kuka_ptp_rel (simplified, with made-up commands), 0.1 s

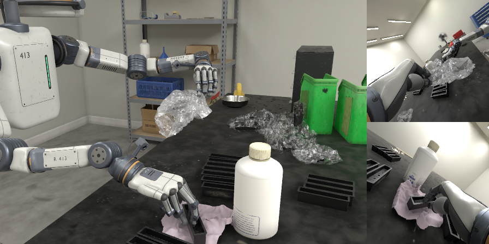R joints 34 13 -17 69 1 -37 27, 661 -180 26, 46 6 -89, 88 -11 45, 0, tips 3 50 121, 23 55 124, 8 66 128, -10 43 56, -22 42 51. L joints 60 50 -34 47 127 -86 -80, 534 278 195, 23 -56 -79, -30 74 -61, 0, tips 15 -48 124, 22 -58 128, 4 -44 123, -12 -47 122, -28 -49 110. Torso joints 498. Camera 890 -741 425, -37 88 -29, 92 38 -1

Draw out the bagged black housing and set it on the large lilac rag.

R: GRIP(6.6)
R: SET_thumb({thumb_x 2.6, thumb_y -7.1, thumb_z 0.4})
R: SET_index({index_x 0.0, index_y 4.2, index_z 0.5})
R: SET_middle({middle_x 0.1, middle_y 2.4, middle_z -0.4})
R: SET_ring({ring_x 0.1, ring_y -0.6, ring_z 1.2})
R: SET_little({little_x -0.2, little_y -0.5, little_z 0.9})
L: PTP_REL {A1 -0.03, A2 0.03, A3 0.01, A4 0.05, A5 0.02, A6 0.01, A7 0.01}
